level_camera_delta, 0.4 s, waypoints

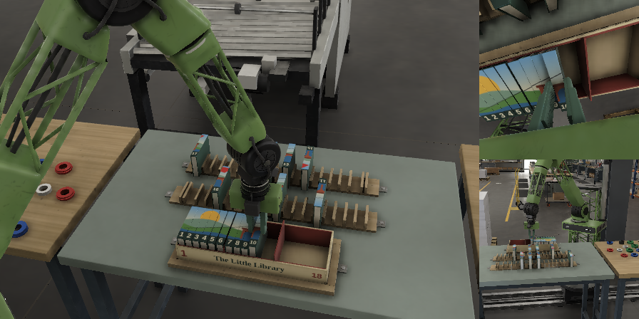R -4 850 823, 0 100 0, 97 -1 -26, 18. Base. Camera 933, -3 61 79, 100 6 0

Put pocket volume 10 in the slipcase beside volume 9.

R500504500500500500491 B500500500
